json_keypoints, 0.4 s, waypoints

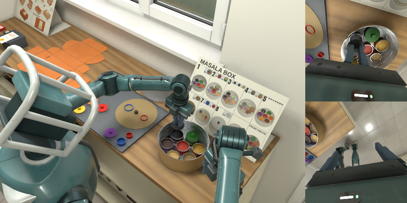R 442 -238 290, 0 0 -100, 0 -100 0, 110. L 546 157 119, 1 -1 -100, 37 -93 1, 15. Base. Camera 86 -553 1035, 31 65 -69, 90 -43 0
{"right": {"points": [441.8, -237.6, 409.5, 441.8, -172.5, 289.6, 441.7, -302.5, 289.5]}, "left": {"points": [545.7, 158.2, 239.2, 552.7, 141.3, 119.4, 540.1, 173.5, 119.1]}, "base": [0.0, 0.0, 0.000]}

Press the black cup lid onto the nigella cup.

{"left": {"points": [546.3, 157.4, 192.1, 550.5, 147.5, 72.1, 543.1, 166.1, 72.0]}}
